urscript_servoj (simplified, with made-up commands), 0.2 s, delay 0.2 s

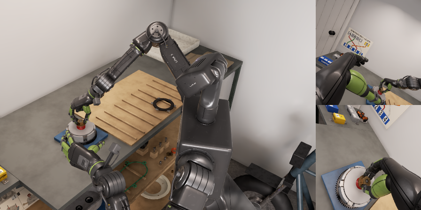R joints -44 145 25 110 73 -29 75, 525 -223 105, -1 0 -100, 100 10 -1, 20, tips 15 30 124, 24 65 125, 6 64 125, -10 42 56, -22 42 51. L joints 23 46 -3 140 65 -50 80, 407 109 304, 16 -96 -24, -97 -10 -24, 96, tips 15 12 123, 21 -106 124, 4 -106 125, -13 -107 122, -28 -104 102. Torso joints 380. Base. Camera 135 987 1107, 4 -81 -58, -99 -11 9
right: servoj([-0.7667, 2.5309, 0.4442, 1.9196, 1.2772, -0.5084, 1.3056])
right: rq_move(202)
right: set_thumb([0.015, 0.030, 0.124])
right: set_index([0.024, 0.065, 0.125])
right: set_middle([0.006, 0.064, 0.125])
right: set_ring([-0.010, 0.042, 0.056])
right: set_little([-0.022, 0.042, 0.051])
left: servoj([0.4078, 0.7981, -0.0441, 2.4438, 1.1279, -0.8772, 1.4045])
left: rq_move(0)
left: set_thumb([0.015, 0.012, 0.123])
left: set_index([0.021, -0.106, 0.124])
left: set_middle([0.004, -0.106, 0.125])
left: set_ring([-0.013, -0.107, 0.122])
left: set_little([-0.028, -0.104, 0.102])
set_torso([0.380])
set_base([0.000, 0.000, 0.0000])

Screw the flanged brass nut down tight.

right: servoj([-0.9753, 2.5497, 0.7832, 1.8772, 1.2557, -1.1675, 1.8937])
right: rq_move(241)
right: set_thumb([0.018, 0.057, 0.114])
right: set_index([0.022, 0.051, 0.121])
right: set_middle([0.005, 0.050, 0.119])
right: set_ring([-0.010, 0.042, 0.057])
left: servoj([0.4077, 0.7981, -0.0447, 2.4417, 1.1287, -0.8760, 1.4029])
set_base([0.000, 0.000, -0.0001])
